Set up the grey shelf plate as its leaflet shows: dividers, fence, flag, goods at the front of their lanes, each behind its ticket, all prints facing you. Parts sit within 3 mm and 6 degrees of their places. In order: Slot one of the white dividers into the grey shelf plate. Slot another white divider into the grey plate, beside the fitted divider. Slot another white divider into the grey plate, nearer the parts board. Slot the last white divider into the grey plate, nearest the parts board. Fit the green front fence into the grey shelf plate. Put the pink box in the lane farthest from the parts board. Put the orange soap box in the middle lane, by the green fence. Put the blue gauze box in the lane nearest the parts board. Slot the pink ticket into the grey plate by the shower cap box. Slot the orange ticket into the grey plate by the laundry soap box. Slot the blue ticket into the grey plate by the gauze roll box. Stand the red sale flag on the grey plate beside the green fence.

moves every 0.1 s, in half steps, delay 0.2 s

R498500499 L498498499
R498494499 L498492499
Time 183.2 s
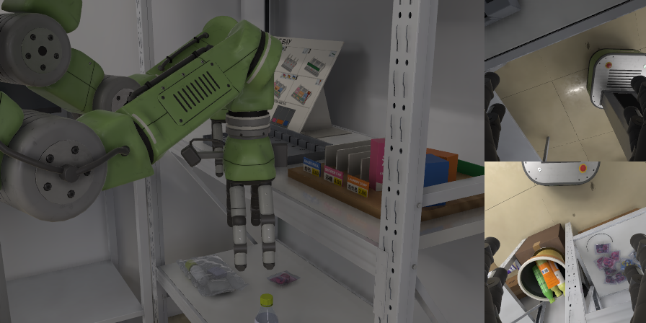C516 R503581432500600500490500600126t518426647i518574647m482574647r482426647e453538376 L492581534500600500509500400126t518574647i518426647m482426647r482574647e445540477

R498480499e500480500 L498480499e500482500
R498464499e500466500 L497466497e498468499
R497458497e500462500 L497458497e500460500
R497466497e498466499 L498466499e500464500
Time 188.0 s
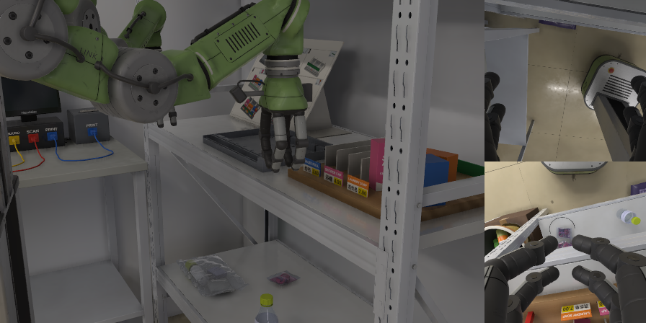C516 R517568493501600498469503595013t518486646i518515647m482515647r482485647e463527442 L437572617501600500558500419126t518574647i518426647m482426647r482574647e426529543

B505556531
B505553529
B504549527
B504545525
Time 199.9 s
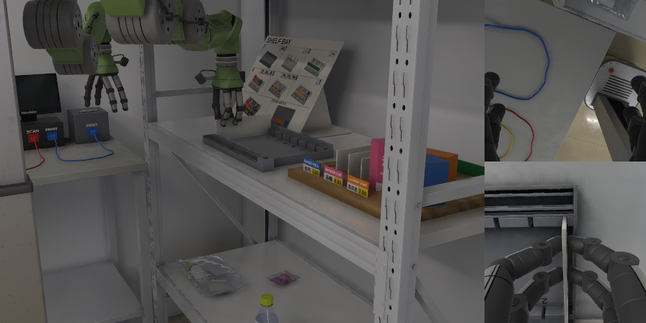C516 R490578627501600500453501588000t518493645i518506645m482506645r482493646e467509553 L397572663501600500572499431126t518574647i518426647m482426647r482574647e400529589

hold
hold
hold
hold
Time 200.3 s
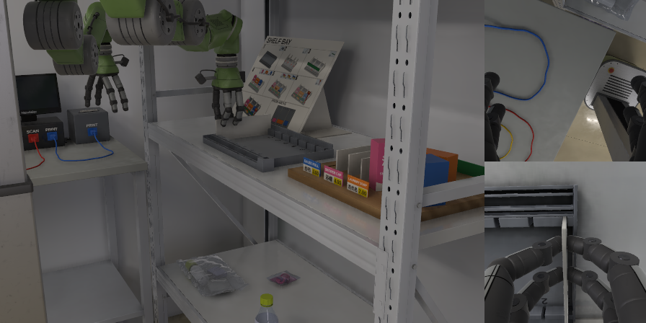C516 R490578627501600500453501588000t518493645i518506645m482506645r482493646e467510553 L397572664501600500572499431126t518574647i518426647m482426647r482574647e400529589

R499496496t500517491i500473484m500473484r500527484
Rt500502499i500497499m500497499r500503499
Rt500499500i500501500m500501500r500499500
R501496496t500499500i500501500m500501500r500499500
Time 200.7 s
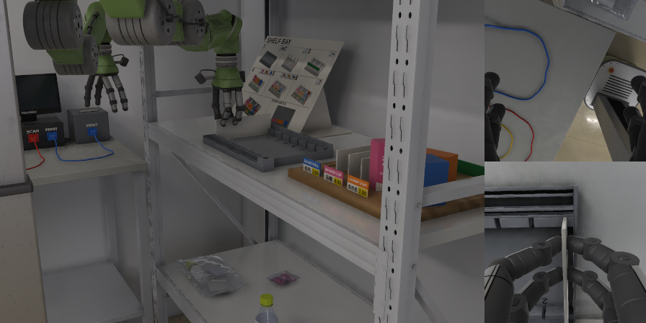C516 R490578627501600500453501588000t518493645i518507646m482506646r482493646e467510553 L397572664501600500572500431126t518574647i518426647m482426647r482574647e400529589

Rt500499499i500501499m500501499r500499499
Rt500498499i500501499m500501499r500499499
R498498498t500497499i500503499m500503499r500497499
Rt500498500m500502500r500498500
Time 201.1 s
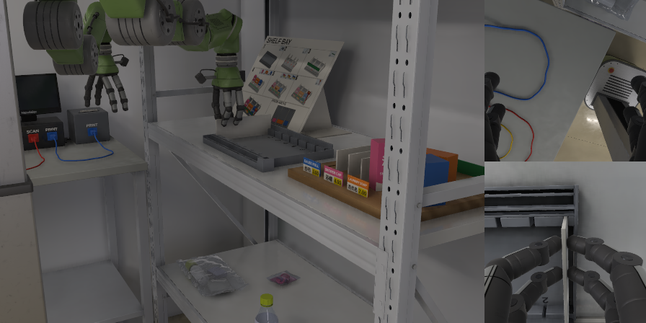C516 R490578627501600500453501588003t518490645i518509646m482509646r482490646e467510553 L397572664501600500572500431126t518574647i518426647m482426647r482574647e400529589

R499488496t500499501i500503501m500504501r500497501
R499470496500502500500t500499501i500503501r500497501
R501460494t500498501i500503501
R504462488t500498501m500502500
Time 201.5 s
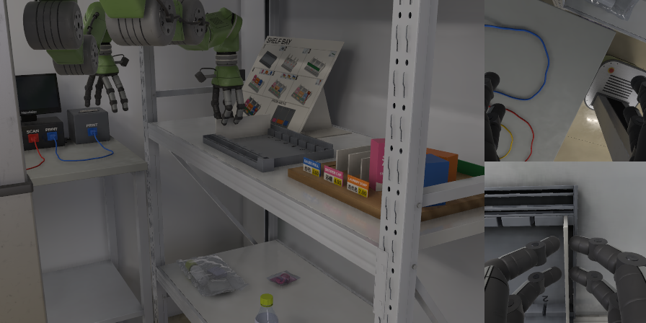C516 R490576627501600500453501588008t518488645i518512646m482512646r482488646e467509553 L397572664501600500572499431126t518574647i518426647m482426647r482574647e400529589

R516474474t500498501
R530486456r500499500
R545494438
R557496423498498500500
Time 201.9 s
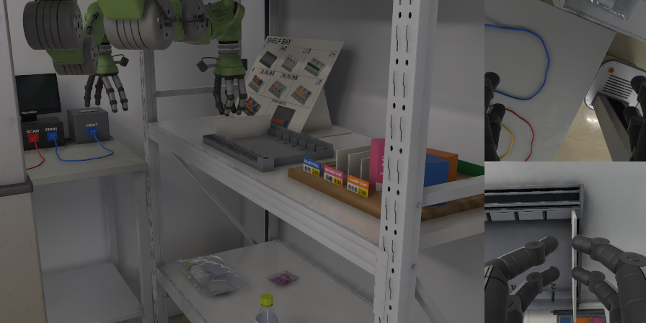C516 R494569622501600500453501588013t518486646i518514646m482514646r482486646e468509548 L397572664501600500572499431126t518574647i518426647m482426647r482574647e400529589

R562496416
R562496414498500500500
R562496414
R562496416496500499500
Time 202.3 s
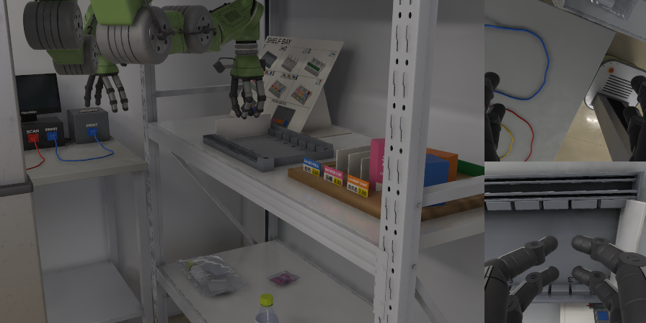C516 R505569607501600500453501588013t518486646i518514646m482515646r482485646e471513539 L397572663501600500572499431126t518574647i518426647m482426647r482574647e400529589

R562498416
R562498416
R562496416
R562496416498500500500
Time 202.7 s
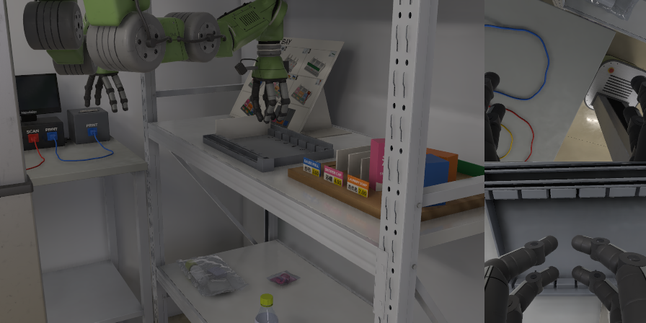C516 R521568587501600498453502588013t518485646i518514646m482515646r482485646e475517526 L397572664501600500572499431126t518574647i518426647m482426647r482574647e400529589

R562496416496500497500
R562496416
R562496416e522512471 Le500498500
R562496416498500500500
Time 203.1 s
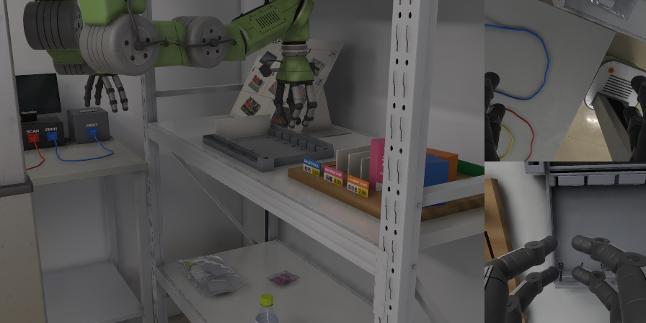C516 R533567571502600497453503588013t518485646i518514646m482515646r482485646e478518519 L397572663501600500572499431126t518574647i518426647m482426647r482574647e400529589

R562498416
R562496416
R557496421498500498500
R552496431
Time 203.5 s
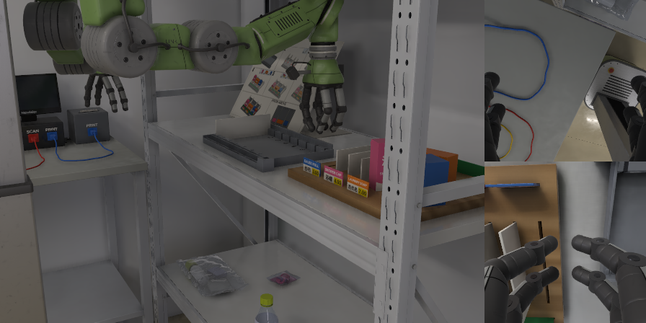C516 R547567553502600497453504588013t518485646i518514646m482515646r482485646e483520512 L397572663501600500572499431126t518574647i518426647m482426647r482574647e400529589

R540502445
R521512467498500500500
R508512485
R501506494
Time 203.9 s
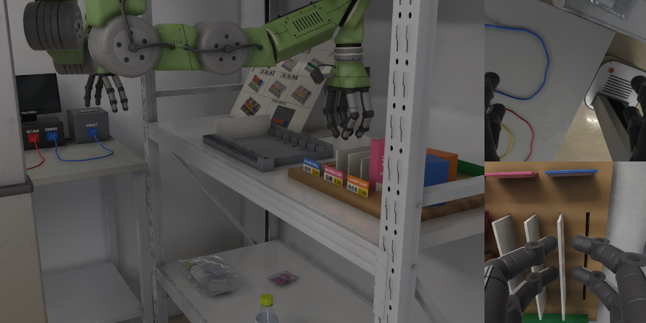C516 R557567540502600496453504588013t518485646i518514646m482515646r482485646e488520507 L397572663501600500572500431126t518574647i518426647m482426647r482574647e400529589

hold
hold
hold
R502516500
R504532503498498498500
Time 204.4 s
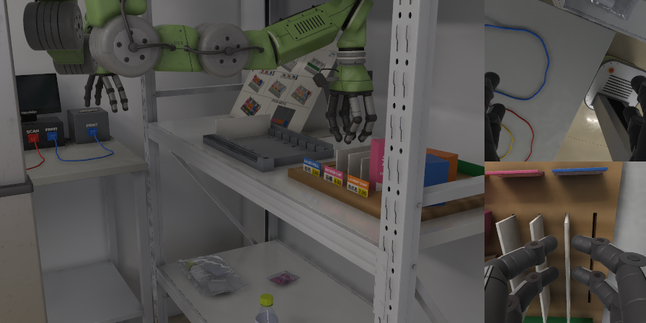C516 R558569539502600495453505588013t518485646i518514646m482515646r482485646e489521507 L397572663501600500572500431126t518574647i518426647m482426647r482574647e400529589

R502536502
R500530500t500502500i500498500m500498500r500502500
R498520498t500504500i500496500m500496500r500505500
R498508498t500504500
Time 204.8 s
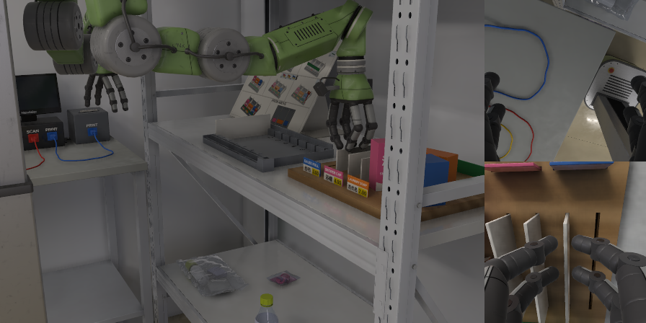C516 R559575539503600494452506587013t518486646i518514646m482515646r482485646e489524507 L397572663501600500572500431126t518574647i518426647m482426647r482574647e400529589

Rt500504500i500496500m500496500r500505500
Rt500504500i500496500m500496500r500505500
Rt500504500i500496500m500496500r500505500
Rt500504500i500498500m500496500r500505500
